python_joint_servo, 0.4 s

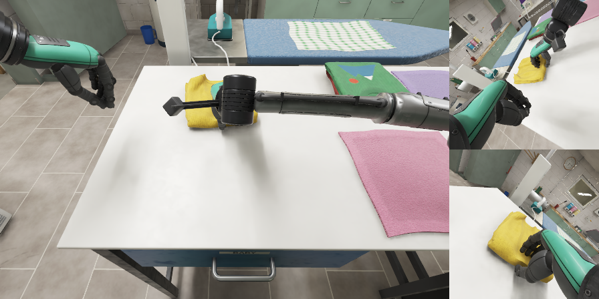R joints 90 29 -93 108 30 -75 82, 551 9 921, 25 2 -97, 96 11 25, 28, tips 15 24 124, 21 67 125, 4 67 125, -13 68 121, -27 70 109. L joints 60 74 -38 117 93 -66 -9, 479 232 1024, 7 -5 -100, -69 72 -8, 0, tips 15 -44 123, 23 -52 126, 4 -49 125, -13 -51 121, -28 -53 109. Torso joints 234. Base. Head 0 42. Camera 141 0 1281, 65 0 -76, 0 -100 0
right.servo_j([1.563, 0.507, -1.618, 1.888, 0.522, -1.304, 1.437])
right.gripper.move(0.028)
right.move_thumb(0.015, 0.024, 0.124)
right.move_index(0.021, 0.067, 0.125)
right.move_middle(0.004, 0.067, 0.125)
right.move_ring(-0.013, 0.068, 0.121)
right.move_little(-0.027, 0.070, 0.109)
left.servo_j([1.046, 1.292, -0.663, 2.038, 1.630, -1.160, -0.150])
left.gripper.move(0.000)
left.move_thumb(0.015, -0.044, 0.123)
left.move_index(0.023, -0.052, 0.126)
left.move_middle(0.004, -0.049, 0.125)
left.move_ring(-0.013, -0.051, 0.121)
left.move_little(-0.028, -0.053, 0.109)
torso.move(0.234)
base.move(0.000, 0.000, 0.000)
head.move(-0.002, 0.734)

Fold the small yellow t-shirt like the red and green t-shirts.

right.servo_j([1.560, 0.497, -1.617, 1.857, 0.521, -1.287, 1.426])
right.gripper.move(0.014)
right.move_thumb(0.015, 0.032, 0.125)
right.move_index(0.021, 0.060, 0.125)
right.move_middle(0.004, 0.060, 0.125)
right.move_ring(-0.013, 0.061, 0.121)
right.move_little(-0.028, 0.062, 0.109)
left.move_thumb(0.015, -0.045, 0.122)
left.move_index(0.022, -0.050, 0.126)
